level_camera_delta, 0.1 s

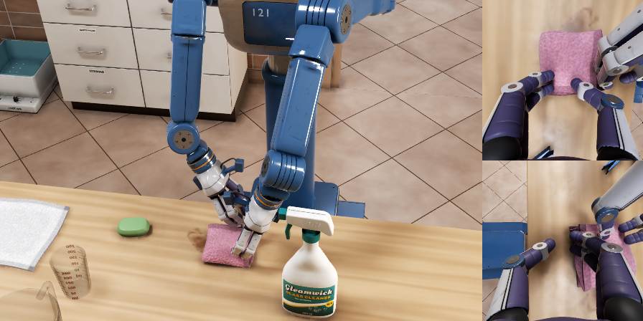R -47 1085 1061, 51 83 -24, -20 -16 -97, 21, tips 0 -20 145, 12 19 146, -12 18 146. L -46 1078 971, -37 93 7, 19 0 98, 25, tips 0 21 145, 12 -20 147, -12 -21 146. Camera 1113, -3 66 75, 100 5 0

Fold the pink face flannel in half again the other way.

R500500500500500500501t500501500i500500500m500501501 L500502500504500499501t500501499i500500500m500500500
